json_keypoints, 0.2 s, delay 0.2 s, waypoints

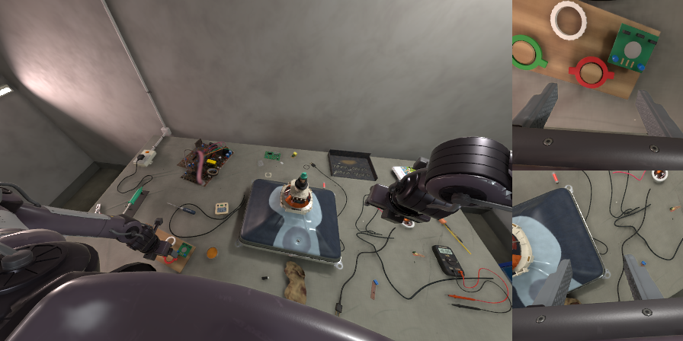R 444 -263 474, 41 -19 -89, -27 -96 8, 58. L 218 461 104, 0 0 -100, 10 -99 0, 88. Base. Head 15 50. Camera 129 22 914, 62 17 -77, 26 -97 0
{"right": {"points": [394.4, -240.0, 580.9, 454.3, -225.3, 470.8, 432.9, -300.3, 477.0]}, "left": {"points": [217.6, 461.1, 223.6, 223.5, 406.9, 103.8, 212.5, 514.6, 103.4]}, "base": [0.0, 0.0, 0.000], "head": [0.262, 0.873]}

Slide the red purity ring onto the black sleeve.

{"right": {"points": [393.9, -241.0, 580.6, 454.4, -226.3, 470.7, 432.5, -301.2, 476.5]}, "left": {"points": [210.9, 467.3, 207.7, 215.8, 412.8, 87.9, 206.7, 520.7, 87.4]}, "base": [-0.1, 0.2, 0.000], "head": [0.268, 0.873]}
